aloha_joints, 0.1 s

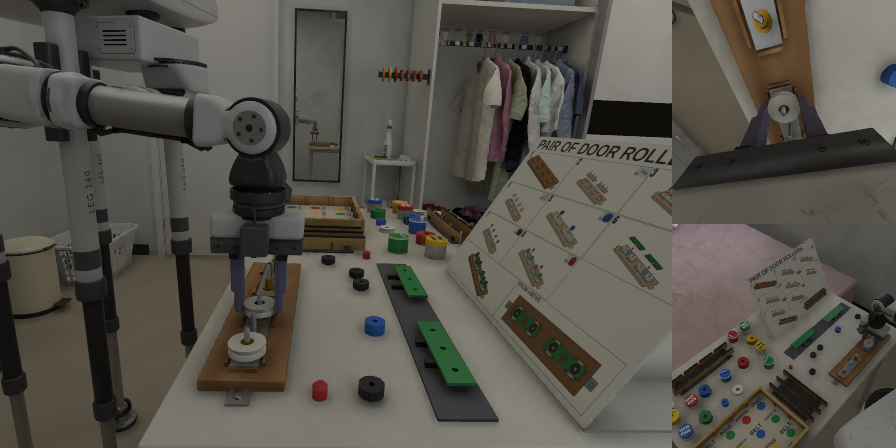R joints 97 93 -95 104 -88 85 -98, 591 -350 42, 0 0 -100, 96 27 0, 40. Torso joints 558. Base. Camera 792 -794 274, -22 94 -25, 97 23 4
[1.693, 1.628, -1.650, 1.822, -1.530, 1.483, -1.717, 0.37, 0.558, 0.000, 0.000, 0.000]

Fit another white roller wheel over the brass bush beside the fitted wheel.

[1.691, 1.621, -1.659, 1.823, -1.540, 1.475, -1.714, 0.28, 0.558, 0.000, 0.000, 0.000]
